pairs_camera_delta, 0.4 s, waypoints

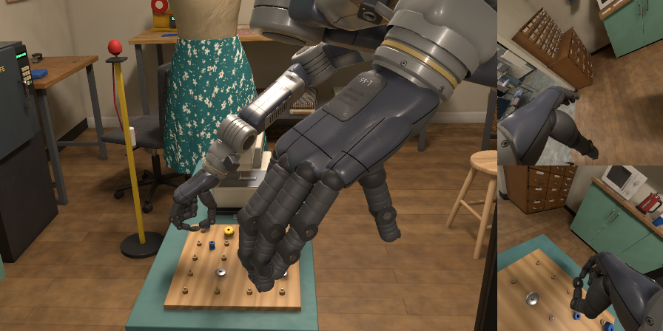R -123 145 1117, 6 96 27, -99 10 -14, 10, tips 18 28 107, 18 63 109, 6 43 66, -10 41 59, -21 40 54. L 60 61 391, 4 92 39, 95 -16 27, 96, tips 15 12 123, 21 -106 124, 4 -106 125, -13 -107 122, -28 -104 102. Base. Camera 661, -4 -92 -39

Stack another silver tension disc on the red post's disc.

R: position x=+15 y=-86 z=+48 rotation rx=-0.1 ry=-0.5 rz=-0.3 grip=-10 thumb thumb_x=+0 thumb_y=+8 thumb_z=-4 index index_x=+2 index_y=-10 index_z=-6 middle middle_x=+0 middle_y=+1 middle_z=-2 ring ring_x=-1 ring_y=+1 ring_z=-2 little little_x=+0 little_y=+1 little_z=-2 | L: position x=+0 y=-1 z=+0
